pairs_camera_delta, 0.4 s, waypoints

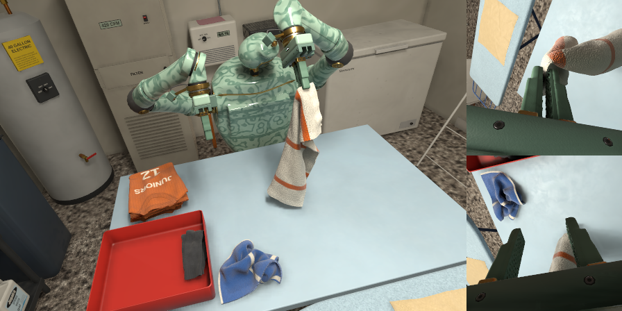R -77 -67 890, 18 94 28, -15 -25 96, 50. L 194 -191 792, 22 98 -4, -22 9 97, 6. Base. Camera 1584, -12 -79 -60

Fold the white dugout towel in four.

R: position x=+0 y=+0 z=+0 rotation rx=+0.0 ry=-0.1 rz=+0.2 | L: position x=+0 y=+0 z=+0 rotation rx=+0.1 ry=+0.2 rz=-0.1 grip=+1 | base forward=+0 left=+0 turn_left=+0.0
